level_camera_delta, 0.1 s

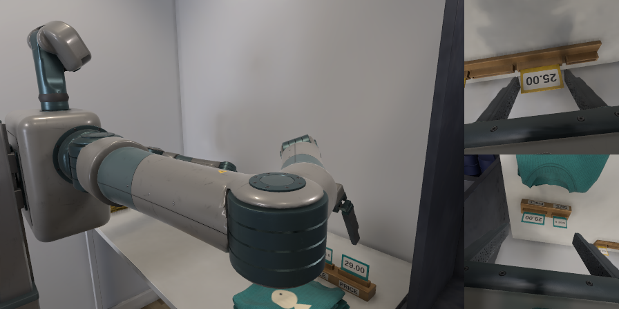R 242 363 708, 39 85 35, -67 0 75, 128. L 106 525 1302, 53 71 47, -66 0 75, 88. Base. Camera 582, 0 22 98, 100 2 0

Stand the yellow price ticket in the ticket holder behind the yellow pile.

R500500500500500500500 L499500500500500500496 B500500500
